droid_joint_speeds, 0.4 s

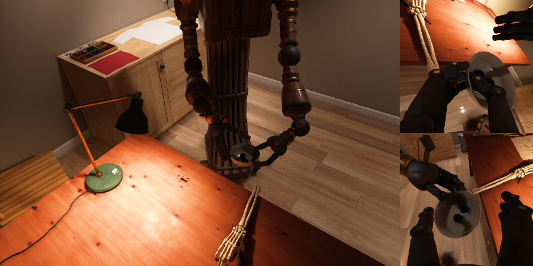R joints 4 -1 90 -140 57 -139, 611 -103 149, 59 54 -59, 64 -77 -6, 126, tips 0 -75 145, 23 73 147, 0 74 147, -23 74 147. L joints 37 -6 27 63 -60 10, 654 -27 86, 23 -84 -50, -83 -44 36, 0, tips 0 8 144, 23 -4 145, 0 -7 146, -23 -3 145. Torso joints 884. Camera 1412 -307 955, -75 5 -66, 12 99 -6

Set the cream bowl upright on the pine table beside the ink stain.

[0.00, 0.02, -0.01, 0.03, -0.01, 0.06, 0.20, 0.000, 0.035, 0.000, 0.000, -0.043, 0.001, 0.000, -0.042, 0.002, 0.000, -0.042, 0.001, 0.02, 0.00, -0.03, 0.01, 0.01, -0.01, 1.00, 0.000, 0.000, 0.000, 0.000, 0.000, 0.000, 0.000, 0.000, 0.000, 0.000, 0.000, 0.000, 0.000]
